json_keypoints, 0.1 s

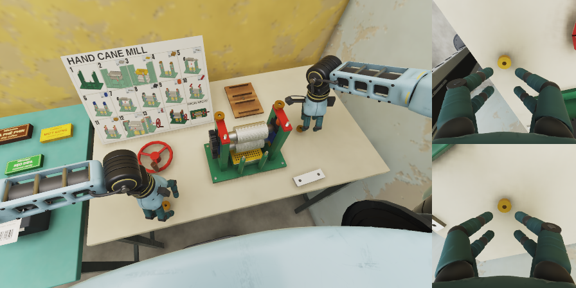R 458 -442 55, -9 -19 -98, 92 -40 -1, 34, tips 19 -25 131, 19 25 131, -19 25 131, -19 -26 131. L 291 87 55, -9 -19 -98, 92 -39 -1, 34, tips 18 25 131, 19 -25 131, -19 -26 131, -19 26 131. Base. Camera 118 -17 649, 48 -12 -87, -23 -97 0
{"right": {"points": [468.1, -419.4, 172.8, 432.7, -431.1, 55.6, 482.6, -452.7, 55.2], "thumb": [18.5, -25.4, 130.7], "index": [18.6, 25.2, 131.0], "middle": [-18.6, 25.5, 130.9], "ring": [-18.6, -25.6, 130.7]}, "left": {"points": [301.9, 109.8, 172.6, 316.1, 76.2, 55.1, 266.2, 97.3, 55.5], "thumb": [18.2, 25.3, 130.8], "index": [18.6, -25.0, 130.9], "middle": [-18.6, -25.6, 130.7], "ring": [-18.6, 25.7, 131.0]}, "base": [0.0, 0.0, 0.000]}

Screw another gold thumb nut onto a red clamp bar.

{"right": {"points": [467.8, -419.3, 171.2, 432.8, -431.1, 53.8, 482.9, -452.8, 53.8], "thumb": [18.5, -25.5, 130.7], "index": [18.6, 25.4, 131.0], "middle": [-18.6, 26.0, 130.8], "ring": [-18.6, -25.7, 130.6]}, "left": {"points": [301.8, 109.7, 170.9, 316.2, 76.0, 53.4, 266.3, 97.1, 53.7], "thumb": [18.2, 25.4, 130.8], "index": [18.6, -24.9, 130.8], "middle": [-18.6, -25.7, 130.7], "ring": [-18.6, 25.8, 131.0]}}
